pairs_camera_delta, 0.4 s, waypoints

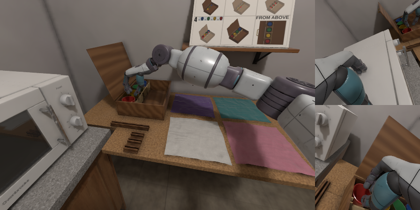R -133 -71 668, -22 80 56, -91 -37 17, 18, tips 21 39 153, 29 77 155, 5 78 154. L -486 18 190, 0 85 52, 20 51 -84, 119, tips 21 14 152, 30 -130 154, 6 -130 154. Base. Head -12 31. Camera 1327, 0 -85 -52

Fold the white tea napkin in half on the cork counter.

R: position x=+8 y=+5 z=-8 rotation rx=+0.0 ry=-0.1 rz=-0.7 grip=+11 thumb thumb_x=+0 thumb_y=-7 thumb_z=+0 index index_x=+0 index_y=+7 index_z=+0 middle middle_x=+0 middle_y=+7 middle_z=+0 | L: position x=+0 y=+0 z=+0 | base forward=+0 left=+0 turn_left=+0.0 | head pan=+0.1 tilt=+0.1
